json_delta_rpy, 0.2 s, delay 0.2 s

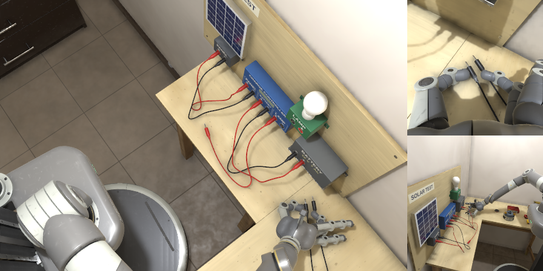R 647 -274 11, 72 30 -62, 48 -86 15, 22, tips 0 -23 158, 30 124 158, 0 22 160, -30 125 157. Base. Camera 272 -275 1388, 15 26 -95, 85 -52 0

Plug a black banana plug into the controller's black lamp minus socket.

{"arm": {"position": {"x": 1.6, "y": 0.4, "z": -2.2}, "rotation": {"roll": -0.1, "pitch": 0.1, "yaw": 6.2}, "grip": 0.08, "thumb": {"thumb_x": 0.0, "thumb_y": 2.5, "thumb_z": -0.1}, "middle": {"middle_x": 0.0, "middle_y": -2.6, "middle_z": 0.0}}}
